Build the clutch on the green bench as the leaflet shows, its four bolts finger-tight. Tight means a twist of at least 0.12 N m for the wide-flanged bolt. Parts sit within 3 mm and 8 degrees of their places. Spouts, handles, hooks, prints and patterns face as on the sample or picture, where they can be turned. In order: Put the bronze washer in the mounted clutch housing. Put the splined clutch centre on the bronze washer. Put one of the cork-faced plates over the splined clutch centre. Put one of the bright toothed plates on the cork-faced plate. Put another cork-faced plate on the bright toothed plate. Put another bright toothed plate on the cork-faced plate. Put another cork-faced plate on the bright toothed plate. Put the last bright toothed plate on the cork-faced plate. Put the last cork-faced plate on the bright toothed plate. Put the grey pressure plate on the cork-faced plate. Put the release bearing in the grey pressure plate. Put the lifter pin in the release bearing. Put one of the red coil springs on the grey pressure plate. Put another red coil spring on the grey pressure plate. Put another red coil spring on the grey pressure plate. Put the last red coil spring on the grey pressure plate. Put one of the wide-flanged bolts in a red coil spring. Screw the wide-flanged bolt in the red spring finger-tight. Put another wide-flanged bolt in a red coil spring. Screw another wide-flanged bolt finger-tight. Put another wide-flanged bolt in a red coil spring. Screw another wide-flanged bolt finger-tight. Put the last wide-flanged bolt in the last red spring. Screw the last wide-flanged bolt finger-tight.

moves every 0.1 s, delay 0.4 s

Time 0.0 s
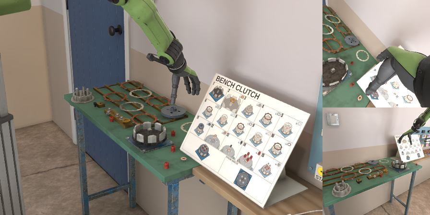C524 R521658640500600500558500581096t515488623i521606624m504606625r487607622e471554592

hold
R500501500500500499500
R500502501500501497500
R499505502501503494500
R497508503502505492500
R493511507502507489500
R490514513502509487500
R484515523501510487500
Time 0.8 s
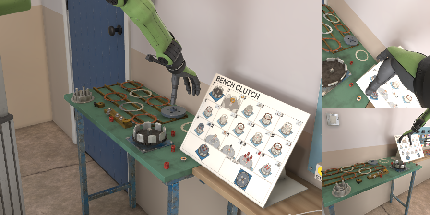C524 R521659640503600500559498581096t515488623i521606624m504606625r487607622e470555592

R478515532499511489500
R475512540499511493500
R474508543498509496500
R473503544498506499500
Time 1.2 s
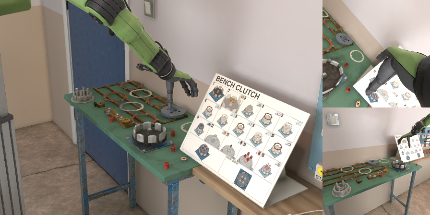C524 R518664644519598501566486573096t515488623i521606624m504606625r487607622e462568584

R473499543498504501500
R473496542498503503500
R473493541499501504500
R472490540499500504500
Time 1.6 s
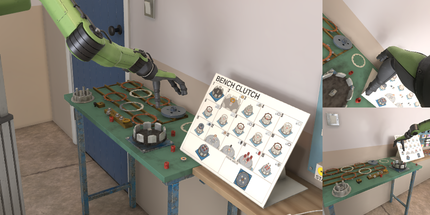C524 R508668660528596496575481564096t515488623i521606624m504606625r487607622e446594585

R472487540499499505500
R472485539499498505500
R472483538500497505500
R472481537500496505500
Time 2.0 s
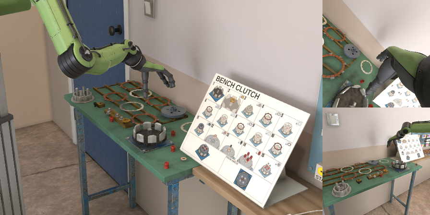C524 R497666678524597493577485562096t515488623i521606624m504606625r487607622e435613598

R471479536500495506500
R471477534501494506500
R471476533501494505500
R471474532501493505500
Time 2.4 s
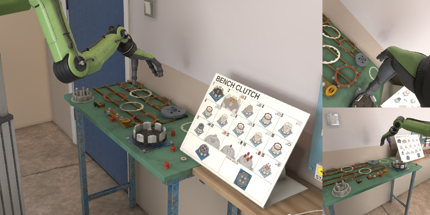C524 R485659694517598493576492564096t515488623i521606624m504606625r487607622e428623614

R471472530501492505500
R470471528501491505500
R470470527502491505500
R471471524502491504500
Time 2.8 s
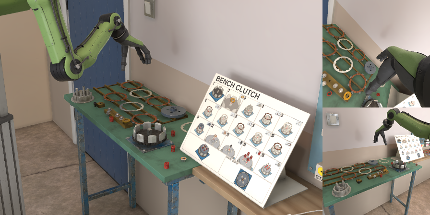C524 R473649708510599495571497571096t515488623i521606624m504606625r487607622e421629630

R474473520502491504500
R480479514502493503500
R487486509501495502500
R493493504
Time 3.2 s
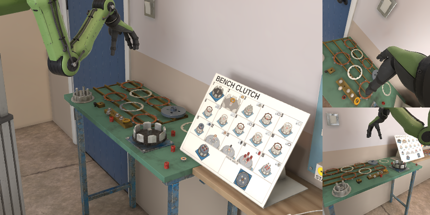C524 R460637720503600498561500579096t515488623i521606624m504606625r487607622e415630648

R497497501
hold
hold
hold
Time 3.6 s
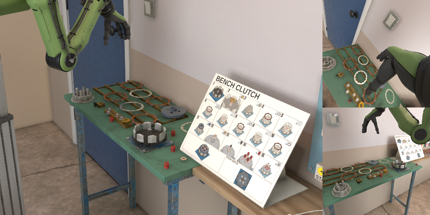C524 R453629725500600500553500585096t515488623i521606624m504606625r487607622e411629659

B500500495
B500500481
B500500462
B500500446
B500500438
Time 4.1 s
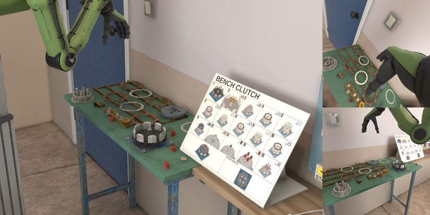C524 R453629725500600500553500585096t515488623i521606624m504606625r487607622e411629660

R500500499 B500500436
B500500441
B500500451
B500500467
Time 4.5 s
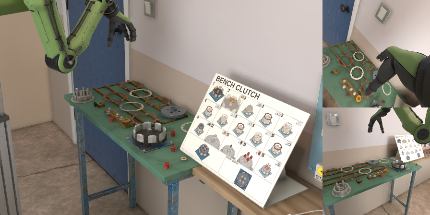C524 R461629713500600500563500578096t515488623i521606624m504606625r487607622e411629655

B500500486
R500500502
hold
hold
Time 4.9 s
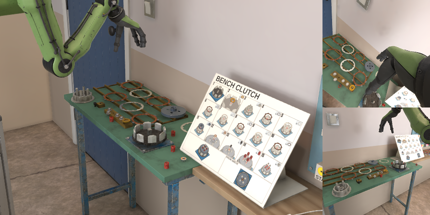C524 R470629695500600500575500567096t515488623i521606624m504606625r487607622e411629645

hold
hold
R500500500500500500500
R500503500
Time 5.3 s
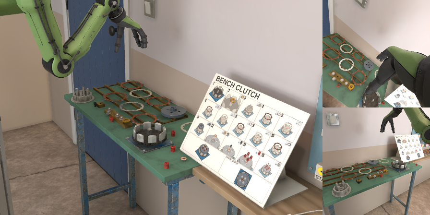C524 R470629694500600500575500566096t515488623i521606624m504606625r487607622e411629644

R500508501e500508500
R500514500e501515501
R500519500e501520501
R500523500e499521499
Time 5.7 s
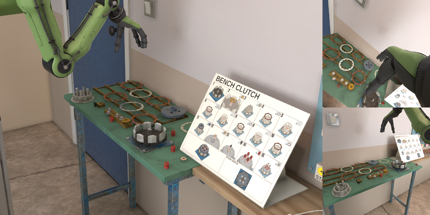C524 R470629694500600500575500566096t515488623i521606624m504606625r487607622e411629644

R500526500e497522498
R499524500e498522499
R499522500e499522499
R500522500e500522500
